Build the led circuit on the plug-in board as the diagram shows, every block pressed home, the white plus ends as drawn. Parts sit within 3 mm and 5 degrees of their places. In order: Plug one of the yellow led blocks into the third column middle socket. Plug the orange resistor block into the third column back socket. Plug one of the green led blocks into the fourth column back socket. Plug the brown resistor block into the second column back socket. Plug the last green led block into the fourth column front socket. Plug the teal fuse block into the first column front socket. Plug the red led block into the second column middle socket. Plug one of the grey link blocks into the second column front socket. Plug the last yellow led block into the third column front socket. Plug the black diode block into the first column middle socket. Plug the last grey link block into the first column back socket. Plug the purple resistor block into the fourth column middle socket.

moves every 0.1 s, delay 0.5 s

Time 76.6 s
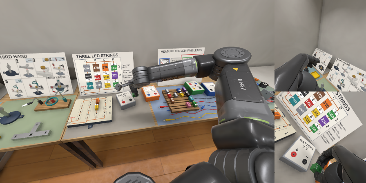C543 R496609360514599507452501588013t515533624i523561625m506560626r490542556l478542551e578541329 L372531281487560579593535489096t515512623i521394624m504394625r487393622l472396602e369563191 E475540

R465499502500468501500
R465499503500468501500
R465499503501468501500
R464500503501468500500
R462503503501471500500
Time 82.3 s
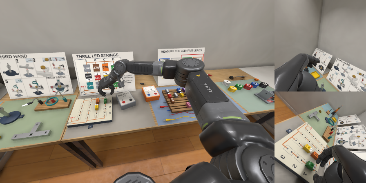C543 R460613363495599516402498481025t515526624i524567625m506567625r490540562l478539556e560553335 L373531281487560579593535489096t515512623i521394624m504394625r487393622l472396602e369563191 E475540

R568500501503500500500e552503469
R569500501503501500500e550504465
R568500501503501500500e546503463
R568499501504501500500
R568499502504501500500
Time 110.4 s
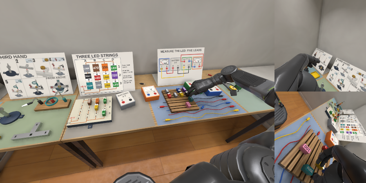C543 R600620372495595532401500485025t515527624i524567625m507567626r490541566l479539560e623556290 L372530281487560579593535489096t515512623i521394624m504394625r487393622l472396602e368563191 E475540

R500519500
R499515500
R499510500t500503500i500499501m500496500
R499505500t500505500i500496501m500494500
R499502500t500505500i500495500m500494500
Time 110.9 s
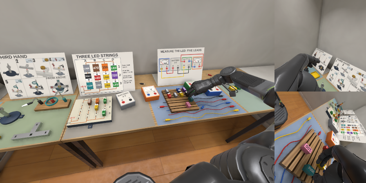C543 R600623372495595532401500484025t515527624i524567625m507567626r490541566l479539560e622556291 L372530281487560579593535489096t515512623i521394624m504394625r487393622l472396602e368563191 E475540

R499501500t500505500i500493500m500494500
Rt499500500i500494500m500499500
Rt500502499i500499499m500498499
R499497500t501511497i499496498m499495497r500500498l500500499
R499486500t503520494i498493497m499491496r500500497l501500497
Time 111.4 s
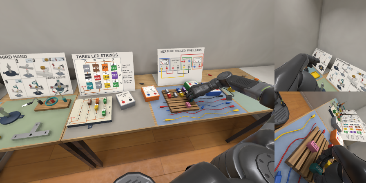C543 R600630372495595532401500484019t515530624i524565626m507562626r490541566l479539560e621557293 L372530281487560579593535489096t515512623i521394624m504394625r487393622l472396602e368563191 E475540

R498472500t503524491i498490496m499489495
R493462499r500500497l501500497
R485461496t502522492i499489496m499488495r500500497
R470469493l500500498
R456481490r499500497l500500498
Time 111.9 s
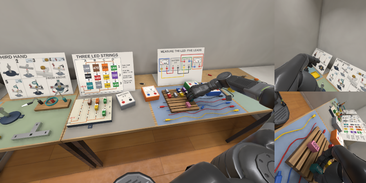C543 R600629372495595532401500484014t515531624i524561625m506560625r490541565l479539559e622557292 L372530281487560579593535489096t515512623i521394624m504394625r487393622l472396602e368563191 E475540

R442492487
R434497484r500501497l500501498
R430499482
R429499480
R429500480r500501498l500501499
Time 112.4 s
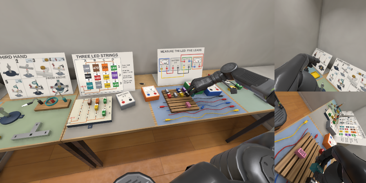C543 R592614370495595532401500484013t515533624i524561625m506560626r491540561l479539555e624556287 L372530281487560579593535489096t515512623i521394624m504394625r487393622l472396602e368563191 E475540

R430499480
R430499479
R430499479r499501499l500501499
R430499479e478498535
R430500480e472495539 Le500500500
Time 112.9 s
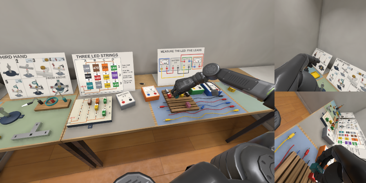C543 R560613361495595532401501484013t515533624i524561625m506560626r490541558l479540552e623555289 L372530281487560579593535489096t515512623i521394624m504394625r487393622l472396602e368563191 E475540

R431499481
R430500480
R430499481
R430499481e445496542
R431499483e441497538
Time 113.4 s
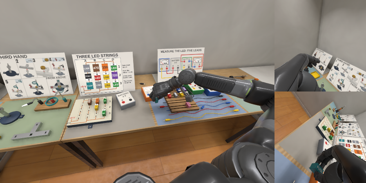C543 R525613351495595532401500483013t515533624i524561625m506560626r490543556l478542551e614555304 L372531281487560579593535489096t515512623i521394624m504394625r487393622l472396602e368563191 E475540

R431499484e434498534
R430499485e432501528
R429499486e429502522
R430498487e428502515
R430499489e428503509
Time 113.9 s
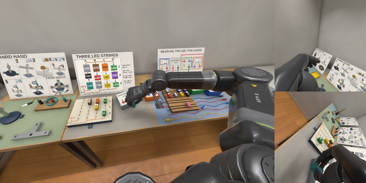C543 R491613342495595532401501483013t515533624i524561625m506560626r490543556l478542551e589553325 L372531281487560579593535489096t515512623i521394624m504394625r487393622l472396602e369563191 E475540

R430499491e429503503
R430500493e429504496
R433500496e434504491
R438502498e438506486
R452510499
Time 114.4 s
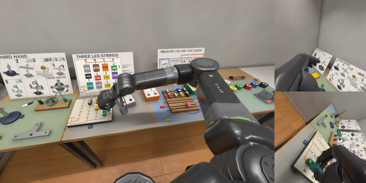C543 R456613335495595532401501484013t515533624i524561625m506560626r490543556l478542551e554554335 L372531281487560579593535489096t515512623i521394624m504394625r487393622l472396602e369563191 E475540

R466517500
R483524501
R494524502
R501516502
hold
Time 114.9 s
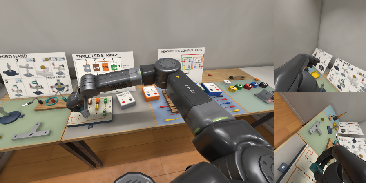C543 R422614332495595532401501484013t515533624i524561625m506560626r490543556l478542551e523556331 L373531281487560579593535489096t515512623i521394624m504394625r487393622l472396602e369562191 E475540

hold
hold
hold
hold
R502499500
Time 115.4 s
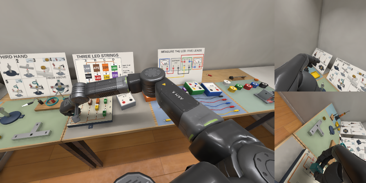C543 R415624332495595532401500484013t515533624i524561625m506560626r490543556l478542551e518563328 L373531281487560579593535489096t515512623i521394624m504394625r487393622l472396602e369563191 E475540

R503498500
R503498499
hold
hold
hold
R502500500500496501500t501522492i497488496
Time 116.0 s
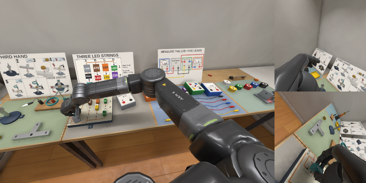C543 R416624332495595532401500484013t515533624i524561625m506560626r490543556l478542551e518563329 L373531281487560579593535489096t515512623i521394624m504394625r487393622l472396602e369563191 E475540

R503501500500493501500
R503503500
R502506500500498501500
R501509499
R501509499
R501506500
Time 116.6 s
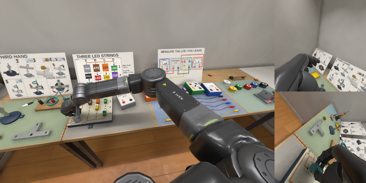C543 R416624332493594532402500481012t515533624i523561625m506560626r490543556l478542551e520563329 L373531281487560579593535489096t515512623i521394624m504394625r487393622l472396602e369563191 E475540

hold
hold
hold
R502506499t505534484i498482493m499482491r500500501
R502510499t508548469i496474487m499474484
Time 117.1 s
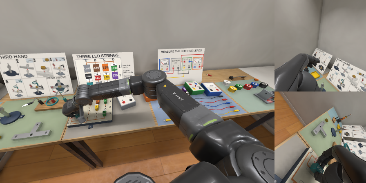C543 R416627332491594532403498477012t514533624i523561625m506560626r490543556l478542551e520565329 L373531281487560579593535489096t515512623i521394624m504394625r487393622l472396602e369563191 E475540

R503513499t508549468i496473487m500473483e498504499
R503516500t509549468r500501499
R503519500
R503519500m498474484
R504519500
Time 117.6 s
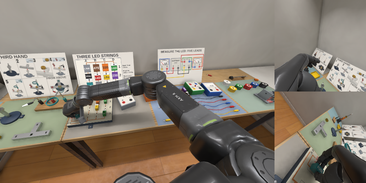C543 R416628332491594532403498477012t514533624i523560625m503559625r490543556l478542551e520566329 L373531281487560579593535489096t515512623i521394624m504394625r487393622l472396602e369563192 E475540

hold
hold
hold
hold
R503511500
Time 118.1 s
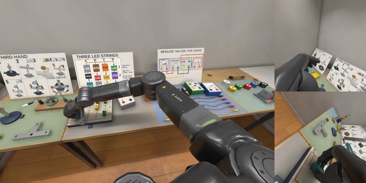C543 R415629333490594533403497478011t514534624i523560625m506559625r490543556l478542551e519567330 L372531282487560579593535489096t515512623i521394624m504394625r487393622l472396602e368563192 E475540

R502504500t506539479i497480491m499480489
R501503500t502515495i499493498m499492497
R501502500t500499500i500501500m501500500
R502501501m502501500
R502498500t500499500i500502500m501502500
R502487500t500499500i500502500m501502500
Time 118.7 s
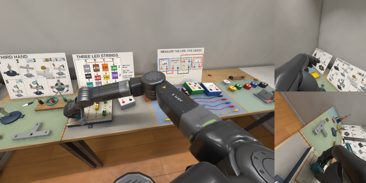C543 R416629333491594532403498478011t514534624i523560625m505559625r490543556l478542551e519566329 L372531281487560579593535489096t515512623i521394624m504394625r487393622l472396602e369563192 E475540

R503475500t500495500i500505500m501505500r500499501l500499501
R511469500t501495500i500505500m500505500r500500503
R521471500t501497500r500499505l501498505e520480509
R538480501i501500500r500497505l501499504e535483512
R552488503r500498505l501499506e548489513
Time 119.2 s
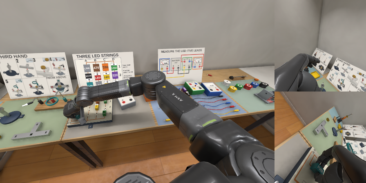C543 R416628332492594532403499477017t514530624i523563625m506562626r490543556l478542551e520565329 L373531281487560579593535489096t515512623i521394624m504394625r487393622l472396602e369563191 E475540

R564495505i500499500r500499504e559494511
R569499506500501500500r500500502l500499503e565496507
R571500508r500500502e568496502
R571500509500502499500
R571500512
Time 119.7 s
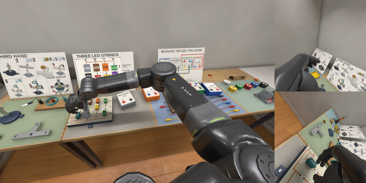C543 R429616333491594532403498477026t515526624i524567625m506567626r490540562l479540556e533557334 L373531281487560579593535489096t515512623i521394624m504394625r487393622l472396602e369563192 E475540

R570500513500501499500
R570500515500501500500e567496478
R570500517500501500500e564495473
R568499519501501499500e560497469
R568500521501502499500e554498466
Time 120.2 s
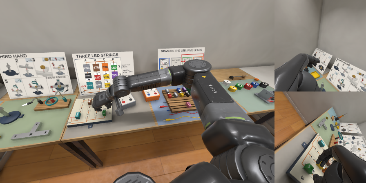C543 R463616337492594533402499480026t515526624i523567625m506567626r490540566l478539559e566556334 L373530281487560579593535489096t515512623i521394624m504394625r487393622l472396602e369563191 E475540

R566499523
R566500524
R565500526500501499500
R564500527
R564500530501501499500
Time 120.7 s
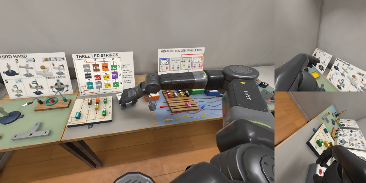C543 R497616346493594534402499482026t515526624i523567625m506567626r490540566l478539559e597554320 L372530281487560579593535489096t515512623i521394624m504394625r487393622l472396602e369563191 E475540

R563500531501501500500
R561500532501501500500
R560500534501501499500
R555501533
R547502529500501499500
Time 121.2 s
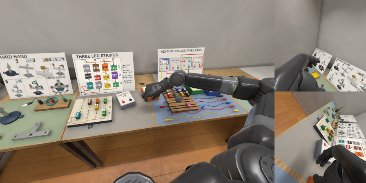C543 R529616359494594534401499484026t515526624i523567625m506567626r490540566l478539559e615556303 L372530281487560579593535489096t515512623i521394624m504394625r487393622l472396602e368563191 E475540

R534507522
R523510515
R511508508
hold
hold
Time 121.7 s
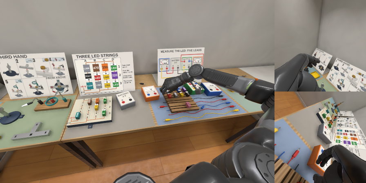C543 R557617375494593535401500485026t515526624i523567625m506567626r490540566l478539559e618556298 L372530281487560579593535489096t515512623i521394624m504394625r487393622l472396602e368563191 E475540

hold
hold
hold
R498500500
hold
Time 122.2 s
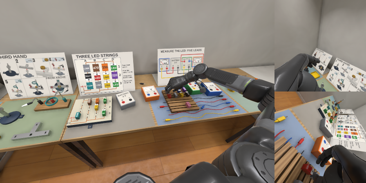C543 R563620379495594535401500486026t515526624i523567625m506567626r490540566l478539559e617557300 L372530281487560579593535489096t515512623i521394624m504394625r487393622l472396602e368563191 E475540

hold
hold
R499506499
R500513499
R500519500
R500519501
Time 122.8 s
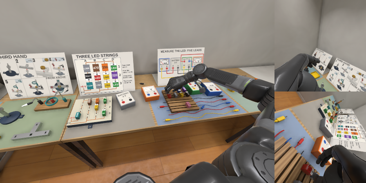C543 R563620379495593535401500486026t515526624i523567625m506567626r490540566l478539559e617557300 L372530281487560579593535489096t515512623i521394624m504394625r487393622l472396602e368563191 E475540

R499516500
R500511500t500502501i500498500m500497500e499498502
R500505499t500504501i500495500m500494500
R500501500t500504500
R499501500t500506500i500495500m500494500
Rt500506500i500495500m500494500
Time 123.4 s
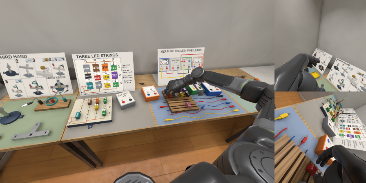C543 R563627379495594535401500486026t515526624i523567625m506567626r490540566l478539559e616558301 L372530281487560579593535489096t515512623i521394624m504394625r487393622l472396602e368563191 E475540

Rt500500499i500495500m500499500
R500497499t501509497i499497499m500496498
R500487499t502518494i499494497m500492496r500500497l501501498
R499474500t503525491i498491496m499489494l501501497
R495461499r500500497
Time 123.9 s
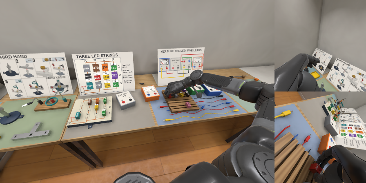C543 R563630379495593535401500486016t515530625i524561626m506561626r490540566l478539559e616558302 L372530281487560579593535489096t515512623i521394624m504394625r487393622l472396602e368563191 E475540

R490455497i498489496m499489495r500500497l501500498
R481460495l501501498
R470471493r500500497l500500498
R457484491t502522492l500500498
R445493488r500501497l500500498
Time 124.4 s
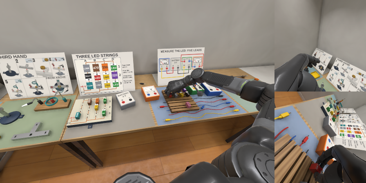C543 R562623378495593535401500486013t515532624i523560625m506559625r490540563l479539557e617556300 L372530281487560579593535489096t515512623i521394624m504394625r487393622l472396602e368563191 E475540

R437498486
R434499484500499501500r500501498l500501498e482495523
R434499484e477493526
R434499484e473493528
R433500484r499501499l500501499e468494530
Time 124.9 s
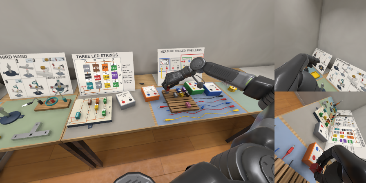C543 R549609375495593535401500486013t515532624i523560625m506560625r490540559l479540554e615555302 L372530281487560579593535489096t515512623i521394624m504394625r487393622l472396602e368563191 E475540

R433500484
R434499484500500500500
R434499484
R434499484e448491528
R435499485
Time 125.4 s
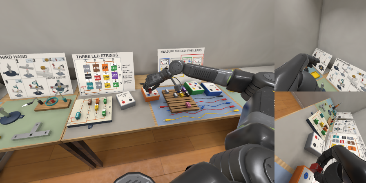C543 R516609368495593535401500485013t515532624i523560625m506560625r490541557l478541551e603553315 L372531281487560579593535489096t515512623i521394624m504394625r487393622l472396602e368563191 E475540

R435499484
R435499484
R435499484500499501500e438498513
R435498484e438496508
R435498484
